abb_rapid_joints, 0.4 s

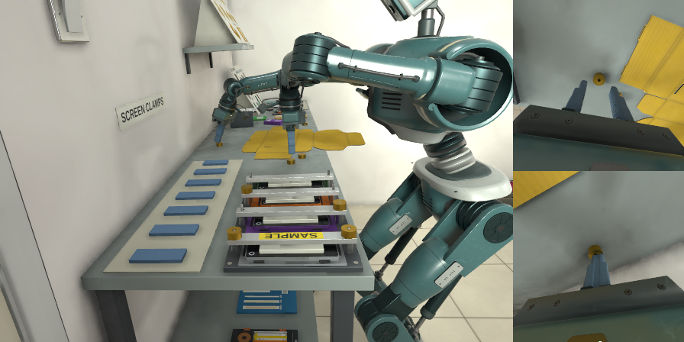R joints 88 55 -93 73 -100 66 -137, 612 -402 24, 37 -4 -93, 35 93 10, 0. L joints 104 -6 -102 88 -74 76 -96, 358 -121 48, -1 -2 -100, -12 -99 2, 41. Torso joints 295. Base. Camera 487 897 343, -1 -94 -34, -100 4 -7
T_ROB_R: MoveAbsJ [88.3,54.5,-92.8,73.2,-99.7,66.1,-137.2], vmax, fine, tool0;
T_ROB_R: g_MoveTo 0.0;
T_ROB_L: MoveAbsJ [104.2,-6.3,-102.2,88.1,-74.4,76.3,-95.8], vmax, fine, tool0;
T_ROB_L: g_MoveTo 41.5;
Set_torso [295.4];
Set_base [0.0,0.0,0.0];

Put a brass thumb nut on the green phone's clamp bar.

T_ROB_R: MoveAbsJ [89.7,53.9,-92.5,72.0,-97.5,71.0,-138.7], vmax, fine, tool0;
T_ROB_R: g_MoveTo 40.0;
Set_base [0.0,0.1,0.0];
